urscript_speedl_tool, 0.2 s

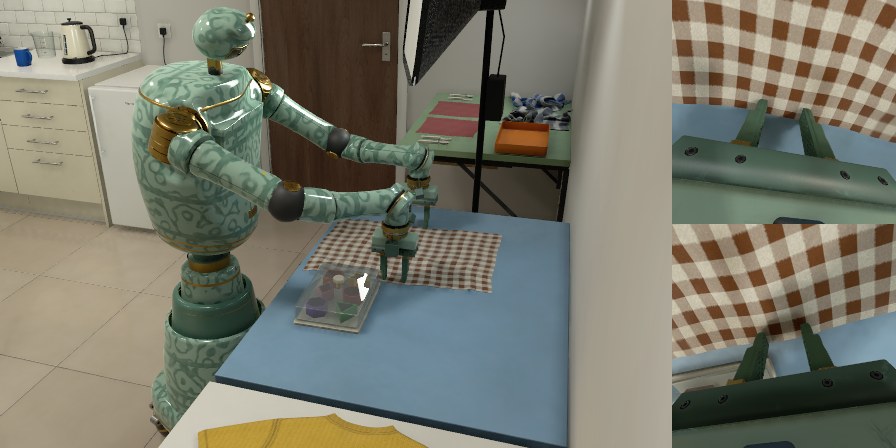R 133 840 1460, 0 100 1, 95 1 -30, 41. L 228 840 1772, 1 100 0, -95 1 31, 41. Base. Camera 1638, -1 43 90, 100 2 0

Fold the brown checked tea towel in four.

speedl(in_tool([0.001, -0.003, 0.009, 0.00, 0.00, 0.00]), a=5) # right
rq_move(159) # right
speedl(in_tool([-0.001, 0.000, 0.013, 0.00, 0.00, 0.00]), a=5) # left
rq_move(161) # left
set_base([0.000, 0.000, 0.00])
